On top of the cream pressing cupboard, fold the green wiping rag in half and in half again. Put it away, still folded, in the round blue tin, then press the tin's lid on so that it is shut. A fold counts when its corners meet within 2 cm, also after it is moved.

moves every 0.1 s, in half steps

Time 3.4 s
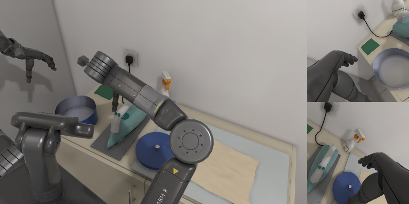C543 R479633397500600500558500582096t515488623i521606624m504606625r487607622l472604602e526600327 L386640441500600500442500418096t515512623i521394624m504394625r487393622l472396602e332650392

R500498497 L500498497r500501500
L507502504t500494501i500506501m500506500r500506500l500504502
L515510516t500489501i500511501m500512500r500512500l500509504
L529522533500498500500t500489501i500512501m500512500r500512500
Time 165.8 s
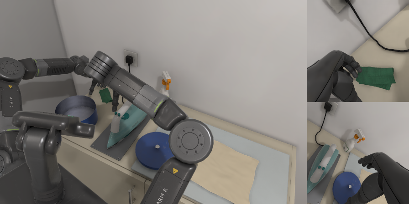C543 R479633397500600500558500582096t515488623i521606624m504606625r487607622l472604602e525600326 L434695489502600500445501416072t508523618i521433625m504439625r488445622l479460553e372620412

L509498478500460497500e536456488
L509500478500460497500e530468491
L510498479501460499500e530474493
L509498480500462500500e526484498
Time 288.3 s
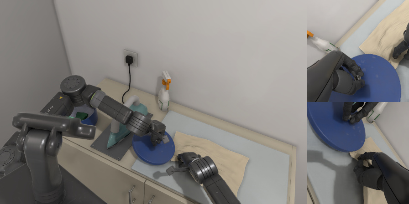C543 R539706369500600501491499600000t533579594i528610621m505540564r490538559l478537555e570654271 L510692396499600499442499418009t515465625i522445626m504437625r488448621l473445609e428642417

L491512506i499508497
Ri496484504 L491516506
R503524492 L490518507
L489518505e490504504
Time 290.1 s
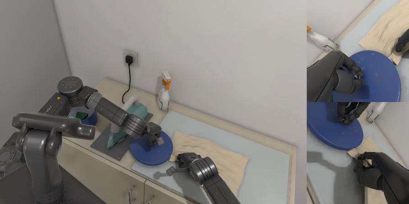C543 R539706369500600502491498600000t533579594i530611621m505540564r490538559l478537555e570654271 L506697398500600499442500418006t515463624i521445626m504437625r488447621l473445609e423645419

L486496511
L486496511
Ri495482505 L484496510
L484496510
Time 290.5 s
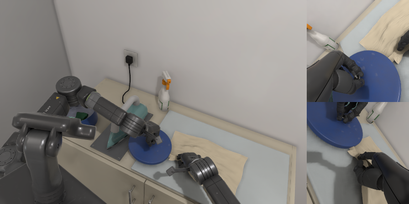C543 R539706369500600502491498600000t533579594i530612621m505540564r490538559l478537555e570654271 L505697399500600499442500419007t515463624i521445626m504437625r488447621l473445609e421645420

L486496508
Ri494481505 L489496508
hold
Ri494480505
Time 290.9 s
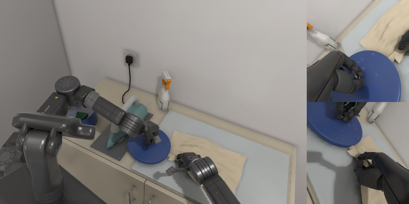C543 R539706369500600502491498600000t533578594i530611621m505540564r490538559l478537555e570654272 L504697399500600499442500419007t516463624i521445626m504437625r488447621l473445609e420645420

Ri493480505
hold
Ri493480505 L496498504t501476489i499512495
Ri493479505 L500498500t501477491i499511496
L506500497t501478491i499510496m500515492
L511500492t500479492i499509497m500514493
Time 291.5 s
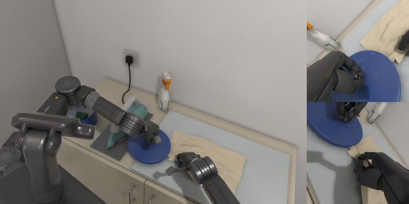C543 R539706370500600502491498600000t533579594i528611621m505540564r490538559l478537555e570654272 L504697399500600499442500418006t515463624i521446626m504437625r488447621l473445609e421645420

R504520490 L517502489
R506516489i495479505 L519502488t501480492i499508497
R504508490 L514502489
R504496490i496480505 L507500493
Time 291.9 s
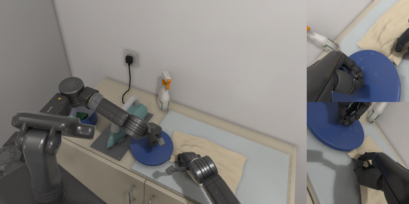C543 R539705369500600501491499600000t533578594i527608622m505540564r490538559l478537555e570654272 L507698397500600500442500418006t515463624i521447625m503438624r488447621l473445609e425646419

R500488492
R493480493i499486503 L499496499
R484478498i500493502
R479480501i502503500 Lt500481493i500506498
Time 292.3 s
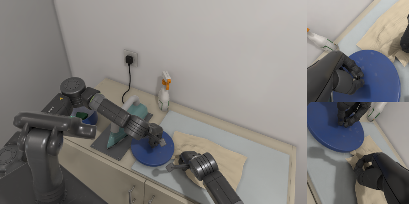C543 R539702368501600497492503600000t533578594i524591626m505540564r490538559l478537555e570652273 L508698397500600500442500418006t515463624i521447625m503438624r488447621l473445609e425645419

R479490504i504512497 L497498500
R483496503i504513497
R489500503i503510497
R494500500i501508497
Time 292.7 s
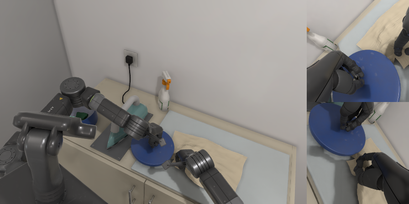C543 R536701369501600496492504600000t533578594i528603624m505540564r490538559l478537555e570652275 L508697397500600500442500418005t515463624i522447625m503438624r488447621l473445609e425645418

hold
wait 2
Ri500501500
hold
R497500497
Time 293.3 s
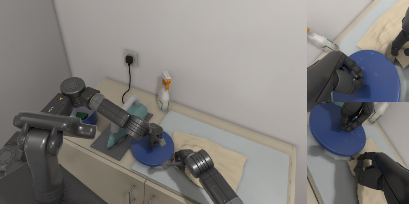C543 R536701369501600496492504600000t533578594i529610621m505540564r490538559l478537555e570652275 L508698397500600500442500418005t515463624i522447625m503438624r488447621l473445609e425645418

hold
hold
R497498500
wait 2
R496494501
R494490503
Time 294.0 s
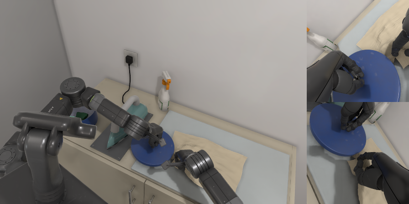C543 R536701369501600496492504600000t533578594i529610621m505540564r490538559l478537555e570652275 L508698397500600500442500418005t515463624i522447625m503438624r488447621l473445609e425645418

R491488506
R489492505
R489498505
R491504503
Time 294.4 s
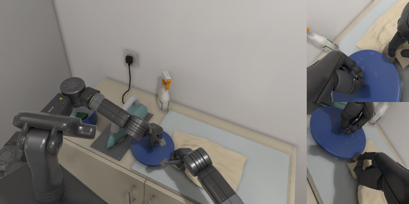C543 R534700370501600496492504600000t533578594i529610621m505540564r490538559l478537555e570651277 L508698397500600500442500418005t515463624i522447625m503438624r488447621l473445609e425645418

R496508501
R497510500 L499498499
R497510500
R497510500
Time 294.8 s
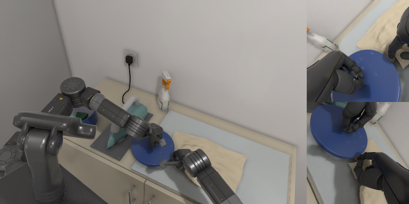C543 R534703370501600496492504600000t533578594i529610621m505540564r490538559l478537555e570652277 L508698397500600500442500418005t515463624i522447625m503438624r488447621l473445609e426646418

R497510500 L497498500
R499510499
R499510499
R499508499
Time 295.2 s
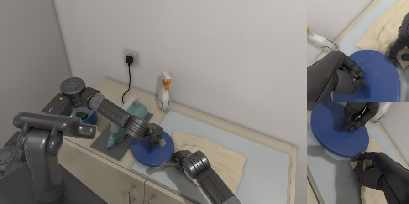C543 R534705370501600496492504600000t533578594i529610621m505540564r490538559l478537555e570653277 L508698397500600500442500418005t515463624i522447625m503438624r488447621l473445609e425646418

R497506500
R497506500
R497506500
hold
hold
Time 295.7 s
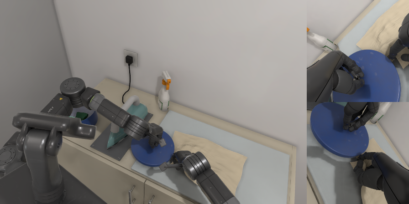C543 R534705370501600498492502600000t533578594i529610621m505540564r490538559l478537555e570653276 L508698397500600500442500418005t515463624i522447625m503438624r488447621l473445609e425646418

R499508499i501500500
hold
R499510499
R496512499
